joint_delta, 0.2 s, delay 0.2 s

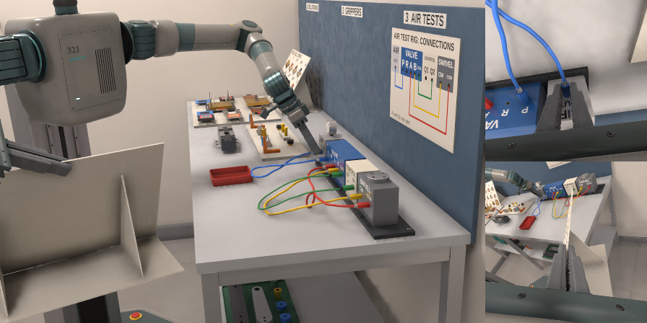R joints 97 84 -101 92 -29 72 -50, 524 -424 1162, 14 86 -49, 76 -41 -50, 3. L joints 81 75 -106 117 -135 69 -84, 547 525 929, 37 30 -88, -64 77 0, 15. Torso joints 803. Base. Camera 1332 -977 1450, -56 77 -31, 82 57 -6

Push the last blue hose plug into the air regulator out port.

R500499501512498499503497 L499502500506494499500519 B500500500
